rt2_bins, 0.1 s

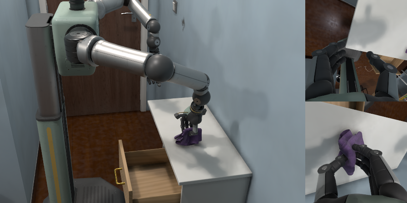R 543 -200 898, -10 34 -93, -25 90 36, 13, tips 0 -27 144, 23 0 146, 0 3 147, -23 -1 146. L 443 216 941, 7 -20 -98, 33 -92 21, 52, tips 0 36 145, 23 -34 146, 0 -34 147, -23 -34 147. Base. Camera 193 -1502 1805, 12 86 -50, 99 -12 3

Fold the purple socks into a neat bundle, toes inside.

0 130 119 121 138 131 126 255 128 128 128 128 128 128 128 128 128 128 128 128 128 128 128 128 128 128 148 128 128 128 128 128 128 128 128 128 128 128 128 128 128 128
